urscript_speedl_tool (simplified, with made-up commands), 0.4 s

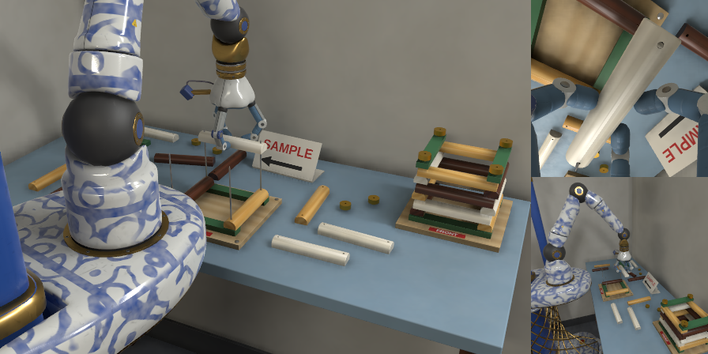R -69 531 1182, 0 100 0, 44 0 90, 32, tips 0 -28 133, 18 12 132, -19 12 132. Base. Camera 1463, 0 46 89, 100 0 0

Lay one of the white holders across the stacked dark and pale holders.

speedl(in_tool([0.000, 0.000, 0.148, 0.00, 0.00, 0.00]), a=5)
rq_move(224)
set_thumb([0.000, 0.000, 0.000])
set_index([0.000, 0.000, 0.000])
set_middle([0.000, 0.000, 0.000])
set_base([0.000, 0.000, 0.000])
